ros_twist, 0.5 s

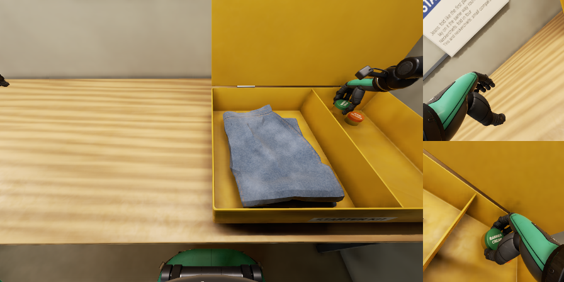R 621 -497 906, -2 -1 -100, 100 -8 -2, 46, tips 14 18 124, 21 78 125, 4 80 125, -12 73 122, -28 75 109. L 466 538 1061, 25 -4 -97, -95 17 -26, 70, tips 15 -5 124, 21 -89 125, 4 -90 125, -12 -90 122, -28 -92 108. Base. Head 0 42. Camera 145 0 1273, 64 0 -77, 0 -100 0

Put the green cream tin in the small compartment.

right_twist: {linear: {x: 0.002, y: -0.002, z: -0.073}, angular: {x: 0.01, y: 0.00, z: -0.01}}
right_gripper: {position: 0.031}
right_thumb: {thumb_x: 0.000, thumb_y: 0.000, thumb_z: 0.000}
right_index: {index_x: 0.000, index_y: 0.000, index_z: 0.000}
right_middle: {middle_x: 0.000, middle_y: 0.000, middle_z: 0.000}
right_ring: {ring_x: 0.000, ring_y: 0.000, ring_z: 0.000}
right_little: {little_x: 0.000, little_y: 0.000, little_z: 0.000}
left_twist: {linear: {x: 0.000, y: 0.000, z: 0.000}, angular: {x: 0.00, y: 0.00, z: 0.00}}
left_gripper: {position: 0.070}
left_thumb: {thumb_x: 0.000, thumb_y: 0.000, thumb_z: 0.000}
left_index: {index_x: 0.000, index_y: 0.000, index_z: 0.000}
left_middle: {middle_x: 0.000, middle_y: 0.000, middle_z: 0.000}
left_ring: {ring_x: 0.000, ring_y: 0.000, ring_z: 0.000}
left_little: {little_x: 0.000, little_y: 0.000, little_z: 0.000}
cmd_vel: {linear: {x: 0.000, y: 0.000}, angular: {z: 0.000}}
head: {pan: 0.00, tilt: 0.00}
